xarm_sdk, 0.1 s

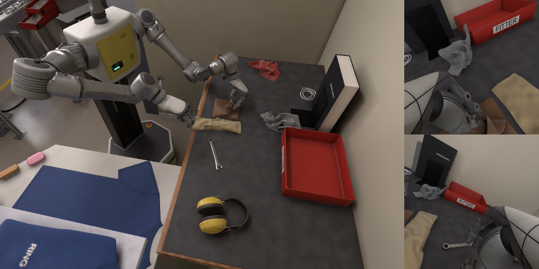R 641 -127 1073, 18 17 -97, 97 13 21, 26, tips 15 30 134, 25 72 135, 6 72 135, -11 72 131. L 722 166 962, -12 -32 -94, -92 -31 23, 0, tips 17 -43 135, 28 -52 135, 6 -55 137, -11 -52 132. Base. Camera 1083 -641 1820, -36 51 -78, 82 57 -1
right.set_servo_cartesian([640.7, -127.0, 1072.9, 168.0, -8.3, 99.5])
right.set_gripper_position(214)
right.move_thumb(15.1, 29.5, 134.0)
right.move_index(24.8, 71.8, 134.9)
right.move_middle(6.5, 71.8, 135.2)
right.move_ring(-11.3, 72.1, 131.2)
left.set_servo_cartesian([722.3, 166.1, 962.2, 166.4, -15.0, -67.9])
left.set_gripper_position(0)
left.move_thumb(17.2, -42.6, 134.8)
left.move_index(28.4, -52.2, 135.1)
left.move_middle(6.1, -54.5, 136.8)
left.move_ring(-11.2, -51.6, 131.7)
base.move(0.0, 0.0, 0.0)

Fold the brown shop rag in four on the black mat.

right.set_servo_cartesian([640.9, -127.0, 1072.8, 168.0, -8.3, 99.5])
right.set_gripper_position(215)
right.move_thumb(15.5, 29.3, 134.1)
right.move_middle(6.6, 71.1, 135.5)
left.set_servo_cartesian([727.5, 168.4, 960.6, 166.4, -15.0, -67.8])
left.move_thumb(17.7, -47.2, 133.3)
left.move_index(25.3, -54.0, 134.7)
left.move_middle(6.1, -55.6, 134.8)
left.move_ring(-11.2, -57.8, 131.6)
base.move(-0.1, 0.1, 0.0)
